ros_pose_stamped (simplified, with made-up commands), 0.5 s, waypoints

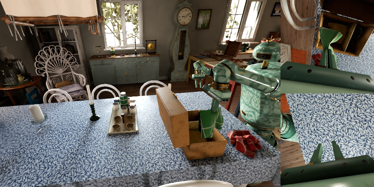R 508 -197 153, -7 42 -91, 98 18 0, 30. L 589 437 295, 1 0 -100, 28 -96 0, 2. Base. Camera 857 1073 683, 16 -88 -44, -99 -17 -3
right_pose: {position: {x: 0.5075, y: -0.1968, z: 0.1533}, orientation: {x: -0.626, y: -0.749, z: -0.140, w: 0.165}}
right_gripper: {position: 0.0303}
left_pose: {position: {x: 0.5890, y: 0.4368, z: 0.2950}, orientation: {x: -0.990, y: -0.141, z: -0.005, w: 0.000}}
left_gripper: {position: 0.0017}
base: {forward: 0.0000, left: 0.0000, turn_left: 0.000}

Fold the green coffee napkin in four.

right_pose: {position: {x: 0.5075, y: -0.1968, z: 0.1533}, orientation: {x: -0.626, y: -0.749, z: -0.140, w: 0.166}}
left_pose: {position: {x: 0.5889, y: 0.4369, z: 0.2951}, orientation: {x: -0.990, y: -0.141, z: -0.005, w: 0.000}}
left_gripper: {position: 0.0000}
base: {forward: 0.0000, left: 0.0001, turn_left: 0.000}
